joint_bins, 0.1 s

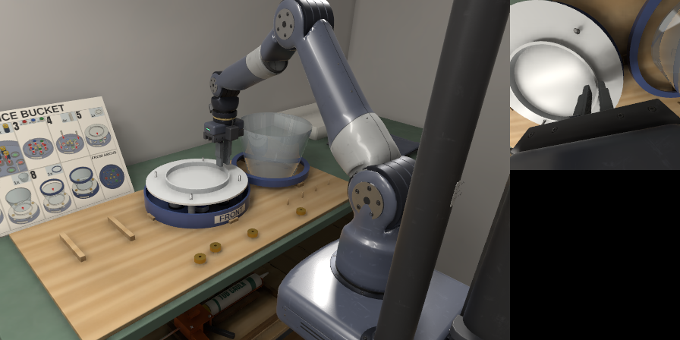R joints 8 50 67 2 64 -9, 601 -73 116, -1 3 -100, 0 -100 -3, 15. Torso joints 549. Base. Camera -206 607 583, 64 -64 -42, -69 -72 4

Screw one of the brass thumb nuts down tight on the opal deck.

126 118 146 126 120 131 103 128 128 128 128
